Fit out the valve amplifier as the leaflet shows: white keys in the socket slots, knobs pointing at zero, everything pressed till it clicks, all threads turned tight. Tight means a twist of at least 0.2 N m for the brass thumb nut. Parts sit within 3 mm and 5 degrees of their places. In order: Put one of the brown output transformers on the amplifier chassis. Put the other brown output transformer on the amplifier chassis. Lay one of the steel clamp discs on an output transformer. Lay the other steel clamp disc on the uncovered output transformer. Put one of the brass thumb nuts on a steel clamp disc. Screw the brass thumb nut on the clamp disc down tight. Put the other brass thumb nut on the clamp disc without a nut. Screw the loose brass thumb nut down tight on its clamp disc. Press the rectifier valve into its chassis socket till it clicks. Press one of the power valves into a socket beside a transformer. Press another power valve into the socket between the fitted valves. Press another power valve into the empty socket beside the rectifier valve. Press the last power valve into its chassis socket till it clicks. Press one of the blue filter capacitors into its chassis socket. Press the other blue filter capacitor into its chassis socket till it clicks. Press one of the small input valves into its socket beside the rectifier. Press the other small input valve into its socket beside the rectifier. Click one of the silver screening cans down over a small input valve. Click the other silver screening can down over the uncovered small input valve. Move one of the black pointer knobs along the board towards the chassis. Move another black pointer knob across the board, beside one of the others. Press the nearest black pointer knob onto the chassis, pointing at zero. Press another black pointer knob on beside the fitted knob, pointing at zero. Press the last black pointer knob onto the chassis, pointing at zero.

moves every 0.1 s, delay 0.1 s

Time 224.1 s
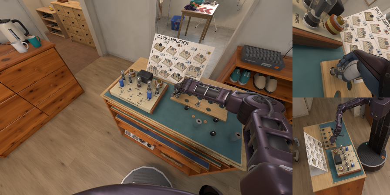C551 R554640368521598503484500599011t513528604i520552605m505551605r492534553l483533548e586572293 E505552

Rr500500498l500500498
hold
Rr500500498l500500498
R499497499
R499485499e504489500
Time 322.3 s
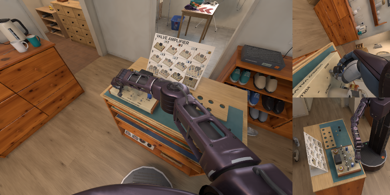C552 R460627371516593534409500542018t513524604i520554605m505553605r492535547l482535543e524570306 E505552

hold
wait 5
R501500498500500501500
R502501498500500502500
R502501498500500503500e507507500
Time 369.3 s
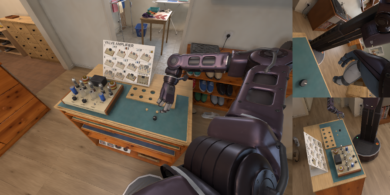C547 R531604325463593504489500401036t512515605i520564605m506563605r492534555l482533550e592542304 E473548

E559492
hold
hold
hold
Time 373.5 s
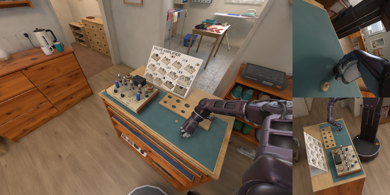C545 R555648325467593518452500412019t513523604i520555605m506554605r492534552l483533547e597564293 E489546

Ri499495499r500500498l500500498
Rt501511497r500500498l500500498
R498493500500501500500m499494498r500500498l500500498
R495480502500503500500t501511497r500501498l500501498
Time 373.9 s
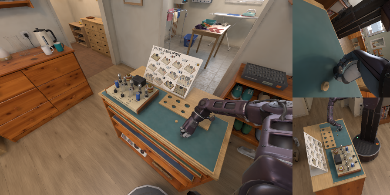C545 R555648325467593518452500412019t513523604i520555605m506554605r492534550l483533545e597564292 E489546

R489474505500507500500t501511497i500494498m499493498
R481479510500513500500
R475487514500518500500r499501499l500501499
R473491516500520500500t501512497
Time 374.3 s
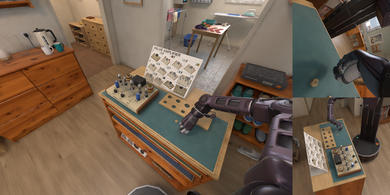C545 R550639329470593522441500420018t513523604i520555605m505553605r492535548l482534543e599561292 E489546

R472491516501520501500t501510498i499495499m500494498
R472491516501520501500t501512497m500493497r500501499l500501500
R472491516500519500500t501513496i499494498
R473491515500519500500t501514496i499493498
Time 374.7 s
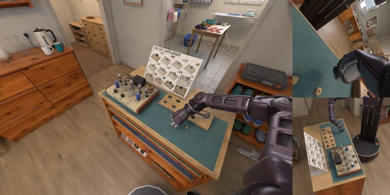C545 R539636336477593530420500439018t513523604i520555605m505553605r491536547l482535543e597560293 E489546

R472491516501520500500
R473491516501520500500e490489512
R472491515500520500500
R473491515500519500500
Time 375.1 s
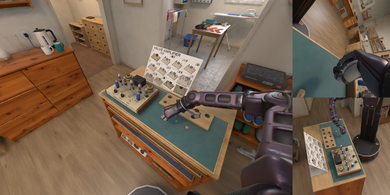C545 R528632343487593535407500464018t513523604i520554605m505553605r492536547l482535543e593555299 E489546

R473492516500519500500t501509498i499495499m500495498e483488516
R473492516501520500500m500494498e479486517
R475492514501518500500t501511497i499494498e473477519
R480493510500514501500t501513496m500493497e474474516
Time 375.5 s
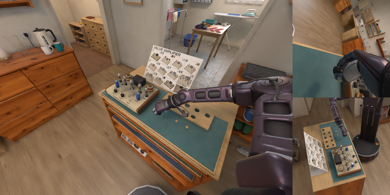C545 R518629350497593537400501490019t513523604i520555605m505553605r492536547l482535543e583548306 E489546

R485495508500511500500t501512497m500494497e473475514
R485496505500509500500t500510498i499495499m500495498e486496508
R484495506500510500500t500509498e504521500
R482494512500515500500e505532500
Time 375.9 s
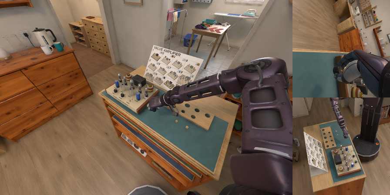C545 R511627353502593537400500505019t513523604i520554605m505553605r492536547l482535543e578546309 E489546

R479492517501519500500
R473491518501520500500t501511497m500494498
R471490517501520500500t501512496i499494498
R472491516501520500500t501514496m500493497
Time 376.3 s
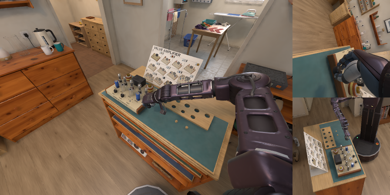C545 R503625360512593535405501530018t513523604i520554605m505553605r492536547l482535543e572555312 E489546

R472491516501520500500i498493498
R473491516500520500500
R472491516500520500500
R472491516501520500500
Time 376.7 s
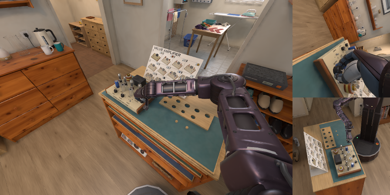C545 R492621367521593531417501556018t513523604i519554605m506553605r492536547l482535543e559558317 E489546

R472492516501519500500
R473493516501519500500e456499506
R473498516501519500500
R473508516501519500500
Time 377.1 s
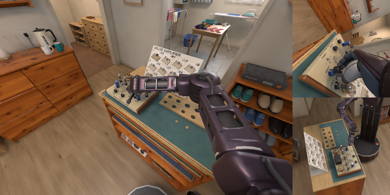C545 R482618374528593524435500576018t513523604i519554605m506553605r492536547l482535543e542559320 E489546

R477520513500517500500
R485527508500510499500
R493526503501504499500
R499516500501501500500
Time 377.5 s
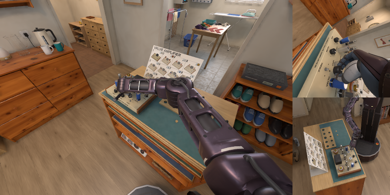C545 R474627379533593517452501587018t513523604i519554605m506553605r492536547l482535543e527566318 E489546

hold
R500500499
hold
hold
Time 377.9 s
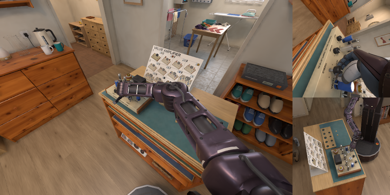C545 R474630379533593518452500588018t513523604i519554605m506553605r492536547l482535543e527567317 E489546

R499500498501499500500
R499500498502498501500
R500500498503498502500
R499500498503498502500
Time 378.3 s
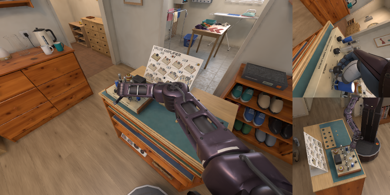C545 R474630379531593521450497587018t513523604i519554605m506553605r492536547l482535543e528568318 E489546

R499501498503499502500
R499501498503498501500
R500504498502499501500
R500508498
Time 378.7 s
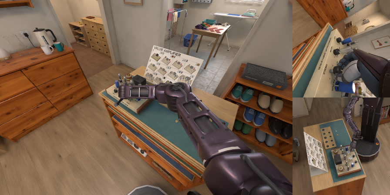C545 R474631379529593525449493586018t513523604i519554605m506553605r492536547l482535543e530568318 E489546

R499510498
R499510499
R499508499
hold
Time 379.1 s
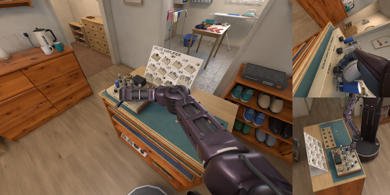C545 R474635379529593525449493586018t512523604i519554605m506553605r492536547l482535543e529571317 E489546

hold
R499500499500501500500
R499500499500502500500t503521492i499489496m499489495
R499500499500502500500t504529488i499486495m499485493
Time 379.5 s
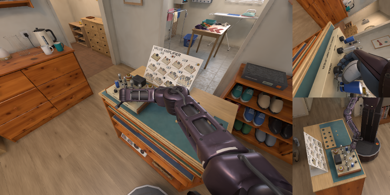C545 R474635379529593524450493586018t512523604i519554605m506553605r492536547l482535543e528571317 E489546

R499501499500502500500i499486495
R500504499500502500500t504530487i498485495m499484493
R500508499t505530487e497502499
R500511500i497486495
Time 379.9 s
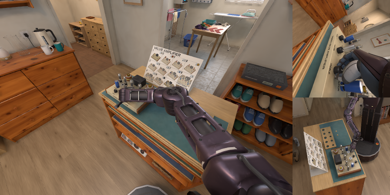C545 R474635379529593524452492588016t510525604i520553605m507553605r492536547l482535543e528572317 E489546

R501513500500500499500
R501513500
hold
hold
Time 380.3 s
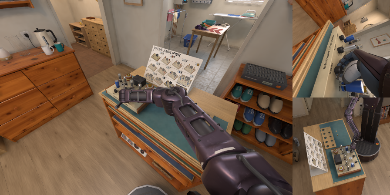C545 R474636380529592525452491588015t509525603i520553604m507552605r492536547l482535543e527572318 E489546

R500504500t507527489i498487496m498486494
R499497499t506523492i499489497m498488495
R499497499t506521493i499491497m498489495
Rt505519494m499490495
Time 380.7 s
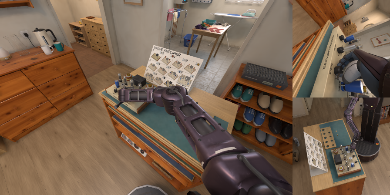C545 R474635378530593524452493588016t510524604i520553605m506553606r492536547l482535543e528571317 E489546

R499498498t504518495i498493498m499491496
Rt504517495
Rt503516495i499494498m499492496
hold
Rt503515495
R499498499500502500500t503514496
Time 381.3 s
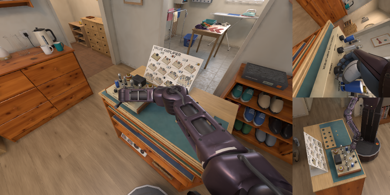C545 R474635378530593524452493587017t510524604i520553605m505553605r492536547l482535543e528571317 E489546

R499499499500504500500m500492497
R499499499500505500500t502514496
R499499499500505500500
R499499499500505500500
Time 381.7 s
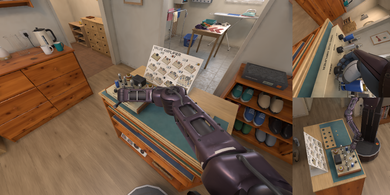C545 R474635378531593522457493590017t509524604i520553604m505553606r492536547l482535543e526571316 E489546

R499499499500505499500
R499499499501505499500
R499499499501506500500
R500499499500506500500
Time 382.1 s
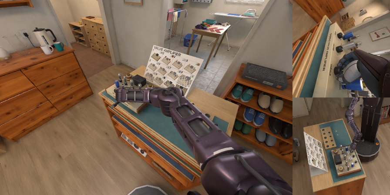C545 R474635379532593520464492593017t508524604i520552604m505553606r492536547l482535543e523572316 E489546

R500499499500505500500
R499499499500505500500
R499500499500505500500
R500500499500505499500
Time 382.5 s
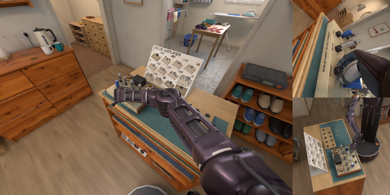C545 R474635379533593517471493595017t508524604i520552604m505553606r492536547l482535543e521572315 E489546

R500500498500505499500
hold
hold
Rt504511497i499496499m500494497
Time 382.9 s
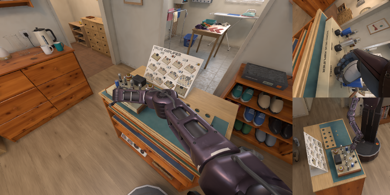C545 R474635378535592516475493597016t507524604i520552604m505553606r492536547l482535543e519573314 E489546

Rt501504499i499499500m500498499
Rt500499500i500501500m500501500
Rt500497500i500503500m500503500
Rt500495500i500504500m500504500
R499499499t503492500i500509500m500509499r500499503l500498502
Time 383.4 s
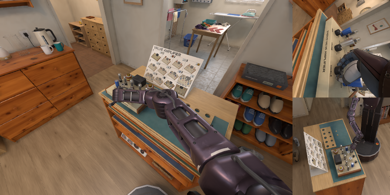C545 R474635378535592516475493597021t507522604i520555605m505556606r492536547l482535543e519573314 E489546

Rt504495501i500507501m500507500l500499502
Rt504497501m500504500r500498506l501498505
Rl500499503
Rt502500500r500500503l501498503
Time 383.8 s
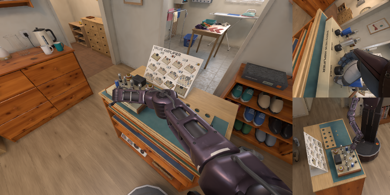C545 R474635378535592516475493597035t511516605i520563605m505563606r492534551l482533546e519573314 E489546

Rr500500502l500499502
Rr500500502
hold
Rl500501501
Rr500500501
hold
R501499499
hold
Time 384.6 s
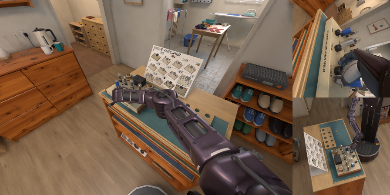C545 R474635378535592516475493597035t512516604i520563605m505563605r492534555l482533550e519573314 E489546

hold
hold
R499485498500500501500t500492500i500508500m500508500
R497470496e509479507
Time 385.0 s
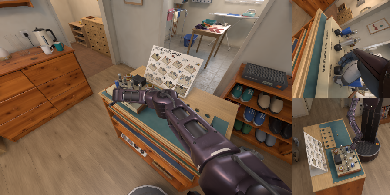C545 R474635378535592516475493597035t512516604i520563606m505563606r492534556l482533550e520572315 E489546

R493457490498500503500
R488451484495500506500
R486448481494500508500e511466507
R486449481494500507500e505458505
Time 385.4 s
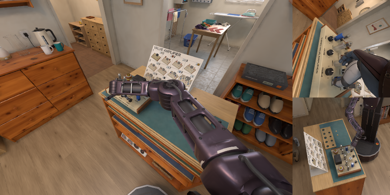C545 R470617374529595512475495597050t512508604i520571606m505571605r492534556l482533550e525560318 E489546

R487457483494500506500
R490467487495500505500e499464499
R494481492
hold
